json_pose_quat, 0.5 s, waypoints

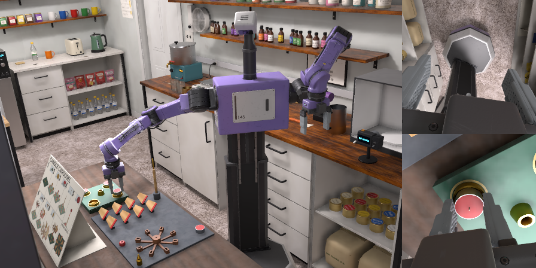R 205 -665 55, -1 0 -100, 22 -97 0, 36. L 424 183 357, 0 0 -100, 25 -97 0, 94. Base. Camera 1908 -370 987, -92 6 -38, 9 99 -7
{"right": {"position": [0.205, -0.665, 0.055], "rotation": [0.001, -0.994, -0.113, 0.005], "gripper": 0.036}, "left": {"position": [0.424, 0.183, 0.357], "rotation": [0.000, -0.992, -0.125, 0.002], "gripper": 0.094}, "base": [0.000, 0.000, 0.000]}

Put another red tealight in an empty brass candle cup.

{"right": {"position": [0.205, -0.665, 0.048], "rotation": [0.001, -0.994, -0.112, 0.005], "gripper": 0.032}}
